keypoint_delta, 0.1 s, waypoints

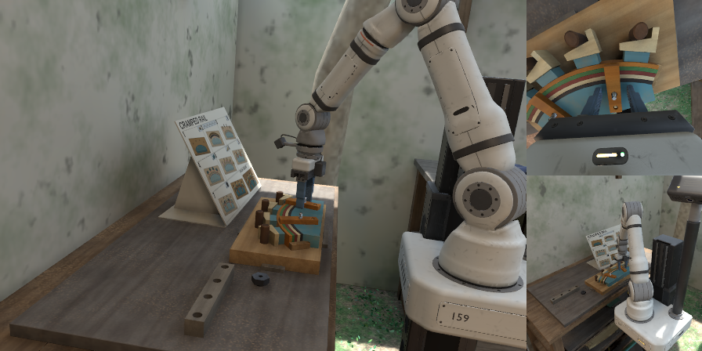R 134 357 1144, 0 100 0, 45 0 90, 45. Base. Camera 457, 2 25 97, 100 -7 0

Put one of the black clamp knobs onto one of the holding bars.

R500470500500500500500500500 B500500500
